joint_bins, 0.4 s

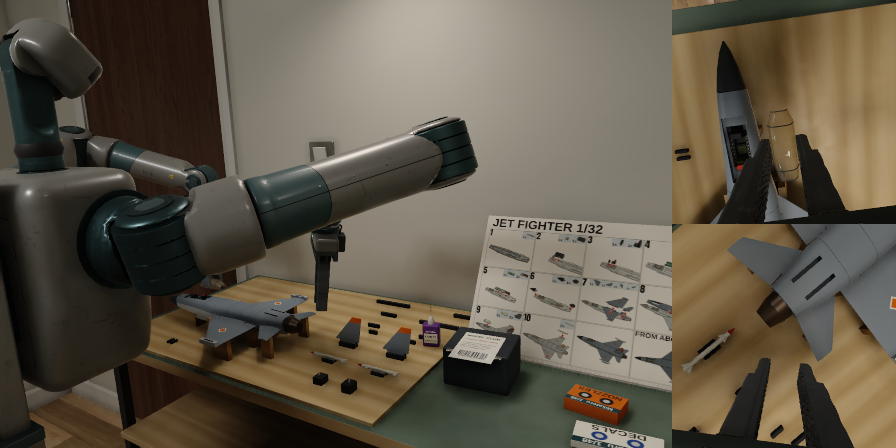R joints 105 36 -109 113 -81 68 -58, 549 -120 907, 0 14 -99, 74 66 10, 30. L joints 111 43 -117 116 -82 72 -22, 547 226 913, 1 0 -100, 100 0 1, 27. Torso joints 647. Base. Camera -350 -816 1315, 80 57 -20, 57 -82 -6

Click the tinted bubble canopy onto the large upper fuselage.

125 109 131 141 121 95 249 60 129 133 126 151 121 126 147 48 128 128 128 128
